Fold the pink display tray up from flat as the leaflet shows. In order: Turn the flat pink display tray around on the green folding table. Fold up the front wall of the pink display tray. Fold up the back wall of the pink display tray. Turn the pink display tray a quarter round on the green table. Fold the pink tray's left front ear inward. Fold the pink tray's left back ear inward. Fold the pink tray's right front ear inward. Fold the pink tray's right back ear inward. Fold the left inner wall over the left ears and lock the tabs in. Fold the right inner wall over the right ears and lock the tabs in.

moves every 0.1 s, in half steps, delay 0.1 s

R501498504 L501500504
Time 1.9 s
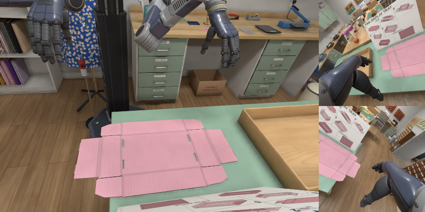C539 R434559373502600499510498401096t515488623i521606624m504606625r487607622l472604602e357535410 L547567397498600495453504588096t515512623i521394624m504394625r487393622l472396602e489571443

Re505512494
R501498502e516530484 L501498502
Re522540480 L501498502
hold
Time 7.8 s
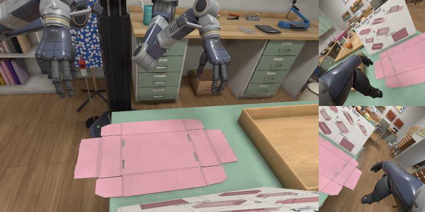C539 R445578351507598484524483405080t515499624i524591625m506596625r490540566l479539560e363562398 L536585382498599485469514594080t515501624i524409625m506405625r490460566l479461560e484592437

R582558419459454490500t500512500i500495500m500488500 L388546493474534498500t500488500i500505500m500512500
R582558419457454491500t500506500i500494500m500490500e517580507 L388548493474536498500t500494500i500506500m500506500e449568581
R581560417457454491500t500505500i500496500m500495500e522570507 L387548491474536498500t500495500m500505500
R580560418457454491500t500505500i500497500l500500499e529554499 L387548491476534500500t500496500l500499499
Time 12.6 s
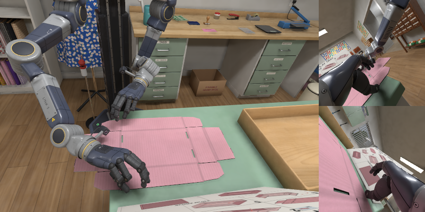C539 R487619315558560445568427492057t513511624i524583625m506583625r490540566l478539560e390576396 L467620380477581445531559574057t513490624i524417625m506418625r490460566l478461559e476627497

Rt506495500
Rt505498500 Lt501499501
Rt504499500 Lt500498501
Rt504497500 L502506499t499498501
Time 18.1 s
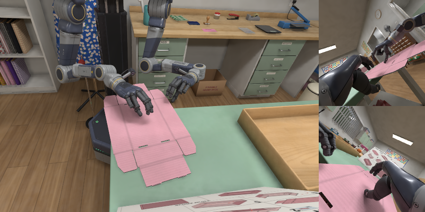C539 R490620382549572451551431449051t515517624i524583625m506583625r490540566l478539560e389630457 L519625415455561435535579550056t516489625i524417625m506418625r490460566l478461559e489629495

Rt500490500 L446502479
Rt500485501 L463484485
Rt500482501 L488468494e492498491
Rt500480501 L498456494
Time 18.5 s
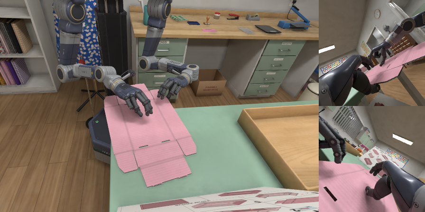C539 R490622382549572452551431449045t515523623i524583625m506583625r490540566l478539560e389630459 L510624412455562435535579551057t515489625i524417625m506418625r490460566l478461559e489631503

Rt500477501 L498450490
Rt500475501 L491452477
Rt500473501 L487454460t499494500
Rt500471500 L483462444t499491500
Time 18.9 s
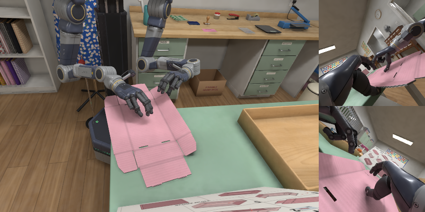C539 R490621382549572451551431449046t515522623i524583625m506583625r490540566l478539560e389630458 L509615408455561435535579551064t515496624i524417625m506418625r490460566l478461559e486629496

Rt501469499 L479470434t499488500
Rt501467499 L477480431t500485500
Rt501466498 L477486428t501483500
Rt501465497 L478496426t503482500
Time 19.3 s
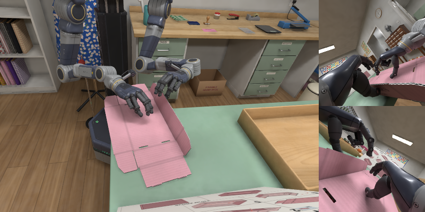C539 R491621382549572451551431449048t515520624i524583625m506583625r490540566l478539560e389630458 L506610395455562435535579551064t512497624i524417625m506418625r490460566l478461559e485625484

Rt502464496 L476504427t504483499e489476456
Rt502464496 L475512439t504485499
Rt503467497 L475516454t505488499
R500524500t503470497 L483514475
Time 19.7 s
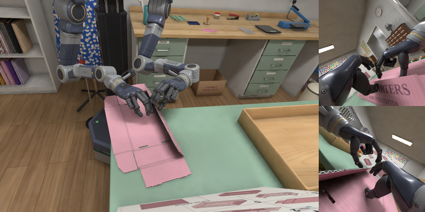C539 R490621382549572451551430449049t515519624i524583625m506583625r490540566l478539560e389630458 L502611380455562435535579551049t514481623i524417625m506418625r490460566l478461559e483619474

Rt503472497 L493506493t504498501
Rt503474498 L508492509t503501501
Rt504476498 L523478523t503504501
Rt504478499 L533472540502496499500t503506501
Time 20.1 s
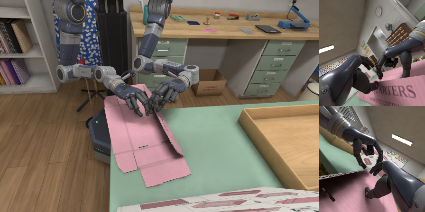C539 R490621381549572451551431449048t517520622i524583625m506583625r490540566l478539560e389630458 L504609381455561435535579550047t515479624i524417625m506418625r490460566l478461559e484619473

Rt503480499 L534472552503488498500t503507501
L520470554503478498500t502507501
Rt503479500 L505470545504474499500t501505500e477518550
L499480527503482501500t500504500e483510531
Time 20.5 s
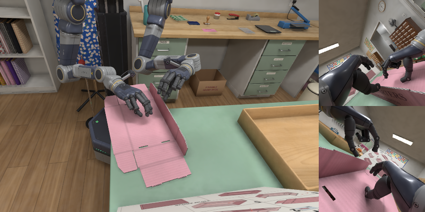C539 R490622381549572451551431449047t517521621i524583625m506583625r490540566l478539560e389630458 L509602392466564431528577557055t518488625i524417625m506418625r490460566l478461559e482623481

L500492510500494500500t498502500
Lt498500500
hold
Rt502479501
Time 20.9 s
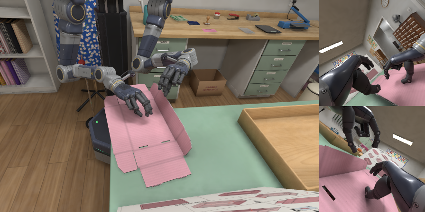C539 R490622381549572451551431449047t517521621i524583625m506583625r490540566l478539560e389630458 L509601393468564430527577558057t516489625i524417625m506418625r490460566l478461559e481623483

hold
R488498496499504498500 L489500498502492499500
R458466485494514495500 L470498492504476499500
R436452481490508492500 L460496491504468499500
R429466493492490491500t497496500 L461492493503470498500
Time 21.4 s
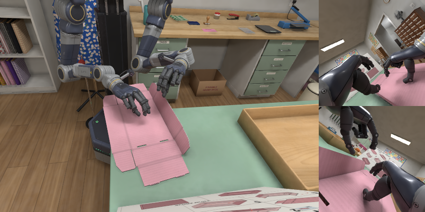C539 R486619380548571448548430448060t520508622i524583625m506583625r490540566l478539560e390631462 L506602392474565429522576562057t516489625i524417625m506418625r490460566l478461559e479625488

R427490504495476493500t496507502 L465494492503472498500e473502545
R430502507497470495500t496510502 L469502490504474499500e468496534
R432504508497468495500t498507502 L474512487504476499500
R437502507498470497500 L479518483506476498500
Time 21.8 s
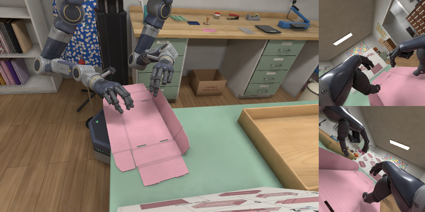C539 R469615380560565454551424460059t516509624i524583625m506583625r490540566l478539560e355611450 L498602389491568427507573568057t516489625i524417625m506418625r490460566l478461559e471625500

R432502508498468497500 L478526479510474500500
R420508511497460495500e426350454 L475542471513470501500
R424526521497458495500 L474558469513472501500
R453562537501466497500 L478568476512480499500
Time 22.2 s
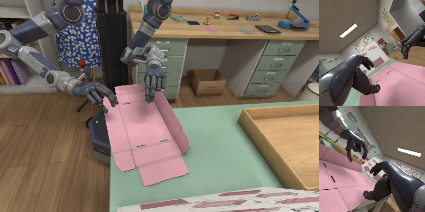C539 R456616382571562467557422474058t515510624i524583625m506583625r490540566l478539560e340587442 L494608384504573432494569573057t516489625i524417625m506418625r490460566l478461559e460620500

R487570541500478500500 L491566487506486498500
R511540529500490500500 L499558496
R528510519 L501540502
R547500519 Lt499506500
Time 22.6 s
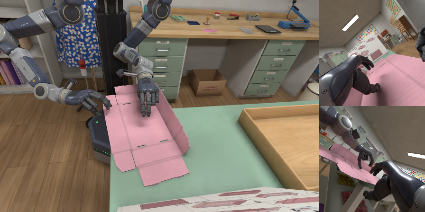C539 R450627389577561480559421484058t515510624i524583625m506583625r490540566l478539560e339583440 L491620381511576436486566574051t516483624i524417625m506418625r490460566l478461559e454616502

R546492514 L502522496t499512501
R526476506 Lt499516501
R510462500 Lt499519501
R506452498t500502500 Lt499522501
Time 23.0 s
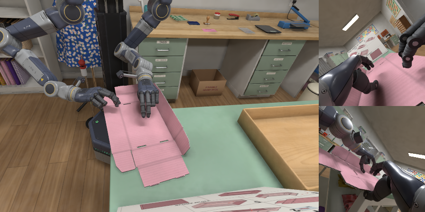C539 R458625392576561480559421484059t515509624i524583625m506583625r490540566l478539560e341586439 L491622381511576436486565574044t515477623i524417625m506418625r490460566l478461559e454616503

R516450491t500504500 Lt499524501
R530452484 L503518498t499526501
R543458475t499508500 Lt500529500
R555466467t499510500 Lt500531500
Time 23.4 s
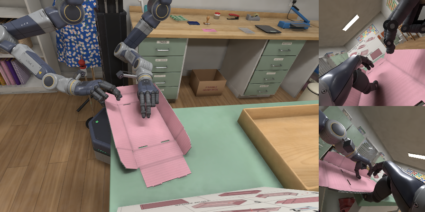C539 R462614389576561480559421484065t515503624i524583625m506583625r490540566l478539560e343581433 L491622381512575435486566574045t515478623i524417625m506418625r490460566l478461559e454617503

R561474462t500514501 Lt501533499
R563482461t501516500 Lt501534498
R565492460t503518500 Lt502535498
R566502459t504517500 Lt502536497
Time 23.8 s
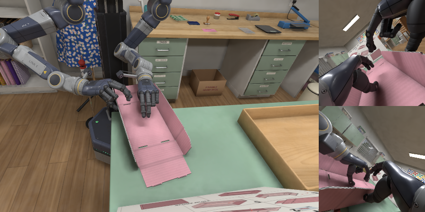C539 R472610382576562480560421484064t512504624i524583625m506583625r490540566l478539560e349582424 L491621381512575435486566574047t514480624i524417625m506418625r490460566l478461559e454617503

R563508464t504515500
R552516474t505512500 Lt502535496
R537518484t504507500 Lt503533496
R520512494t504502500 Lt503531497
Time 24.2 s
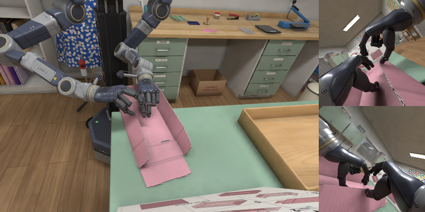C539 R485611374576562480560421484047t514521624i524583625m506583625r490540566l478539560e361585414 L492621381512575435486566574048t516481624i524417625m506418625r490460566l478461559e454616502

R518498487498502501500t504498500 Lt503528498m501499500
R536478461501504504500t504495501 Lt504526498
R556468444504500512500t502493501 L499508506t504524498e496496501
R576468452505492521500t500491501 L501480516504504499500t504522499e491492501
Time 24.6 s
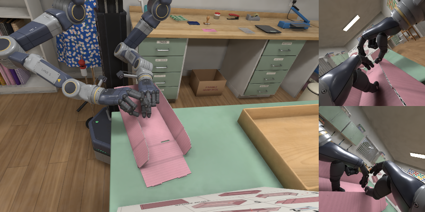C539 R489608369575563479561422483046t518521624i524583625m506583625r490540566l478539560e365583410 L492621381512575435486566574048t516480623i524417625m506417625r490460566l478461559e455617503

R585476482505486528500t498493500 L510468535503508501500t503518499e510508515
R583494525506484533500t497495500 L526480555497510499500
R574512551505486535500 L537494564494510499500t497494501
R565520552504488534500 L537500560496510501500t495489502e544530542
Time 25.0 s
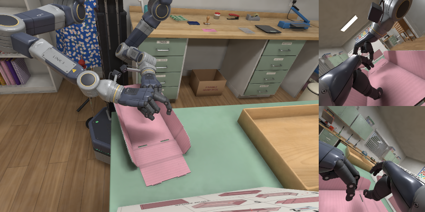C539 R506605365562577489576437487056t516512625i524583625m506583625r490540566l478539560e386556396 L494618387509576436489565575068t520500622i524417625m507417625r490460566l478461559e458619507

R556520546503490529500 L533502550497510499500e471482511
R538536534502492523500 L518502534497508499500t498495501e447468490
R520556522501494516500 Lt499498501e473482492
R508546512501496509500
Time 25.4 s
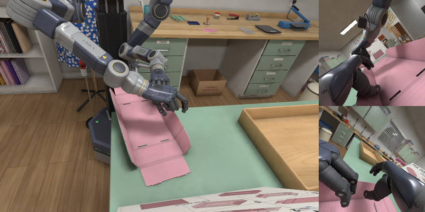C539 R518613376543590496590457493057t515511625i524583625m506583625r490540566l478539560e410540396 L501618398505574433495568574058t516490624i524417625m507417625r490460566l478461559e457619512

R502518506
hold
hold
hold
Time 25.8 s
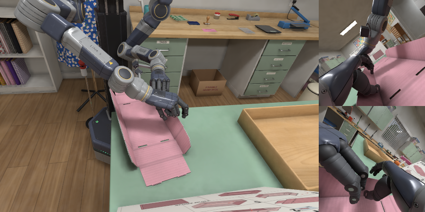C539 R519618377541591498591459493057t515511625i524583625m506583625r490540566l478539560e411541396 L501618398505574433495567574057t515489624i524417625m507417625r490460566l478461559e457619512

hold
hold
R500500500
hold
hold
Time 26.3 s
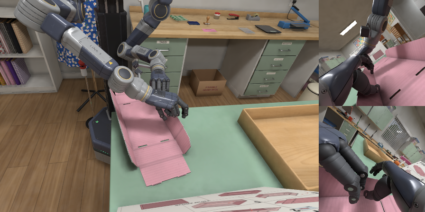C539 R519618377541591497591459493057t515511625i524583625m506583625r490540566l478539560e411541396 L501618398505574433495567574057t515489624i524417625m507417625r490460566l478461559e457619511

R480500502498496501500 L501500509500498500500e483488497
R461500500 L502500513501496502500e471478493
R471498493500502500500 L513500508502504499500e492494479
R493498486500510500500 L527498501502516499500e529518461
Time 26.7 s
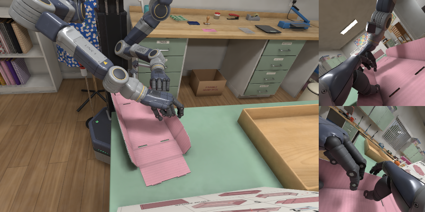C539 R514618376541591497591459495057t515511625i524583625m506583625r490540566l478539560e408541396 L501618399505574433494567574057t515489624i524417625m507417625r490460566l478461559e453616511

R502500479500514500500 L540498494500524500500e566540454
R503500476500516500500 L545498491498528501500
R497498478500518500500 L541500489498528501500e600544465
R492498479500518500500 L534502489500528500500e582526457
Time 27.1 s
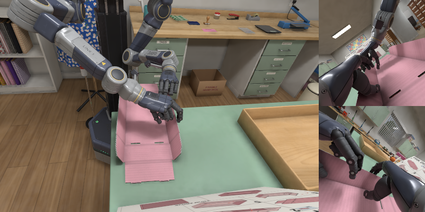C539 R514618371540591493590459485057t515511625i524583625m506583625r490540566l478539560e406542396 L509618397493574434507567574057t515489624i524417625m507417625r490460566l478461559e465623502

R489498481498518501500 L532504487500528500500e555504435
R484498480498518501500 L534500482498530501500
R480498478500520500500 L536498475498532501500
R475500478500522500500 L536498471498536501500
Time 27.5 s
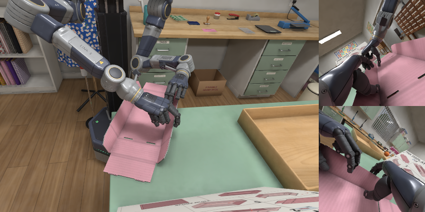C539 R510618366538591487587460473057t515511625i524583625m506583625r490540566l478539560e403543396 L515618393478575437524567571057t515489624i524417625m507417625r490460566l478461559e479625489

R472500481499524498500 L532496466500538500500
R467500484500524500500 L527496465500538500500
R463500489500524500500 L520498462500538500500
R461498493500522500500 L513498462499536498500
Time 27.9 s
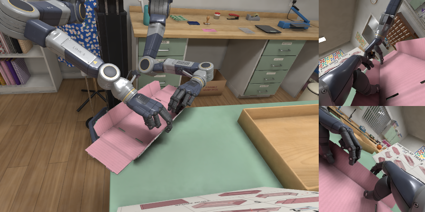C539 R503618361535591480580459455057t515511625i524583625m506583625r490540566l478539560e394549395 L521618384458574448546567559057t515489624i524417625m507417625r490460566l478461559e495614464

R461498496500522500500i500499500 L507498464499534498500
R463498499500520500500 L500498466498530501500
R465498502498518501500 L497498468500528500500
R469500504498516501500 L493498473500524500500
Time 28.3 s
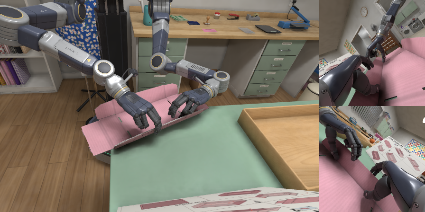C539 R494618360532591475572459444057t515511625i524583625m506583625r490540566l478539560e386555396 L521618376447574459559567546057t515489624i524417625m507417625r490460566l478461559e509604455

R475494503500512500500 L489496484502518499500
R489472495500506500500 L475490505504506492500
R499452491498498497500 L459488526510494486500
R490450490493480486500 L444500542514484481500e417546528
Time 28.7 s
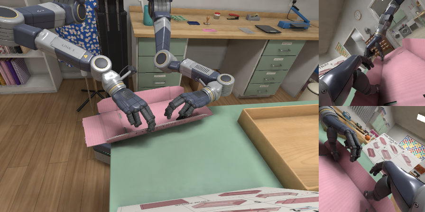C539 R492614359531591473569459440057t515511625i524582625m506583625r490540566l478539560e383554397 L517617376447577465564563543057t515489624i524417625m507417625r490460566l478461559e511601453

R475458488486466476500 L443510544515482480500
R468462488484460470500 L463514528510488486500
R470466484483456468500 L490518510
R474472477485454471500 L507532507
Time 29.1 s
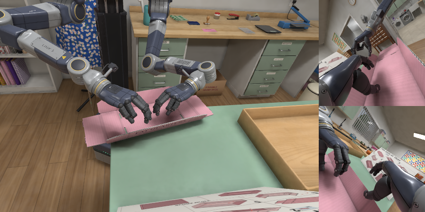C539 R487604356553581475572441463057t515511625i524582625m506583625r490540566l478539560e372557401 L508619383461586467566551555057t515489624i524417625m507417625r490460566l478461559e496610460

R475478471490454478500 L514538510
R478488464496454483500 L507534507
R479498456499454488500 Lt499512501
R479508456500462493500 Lt498517502
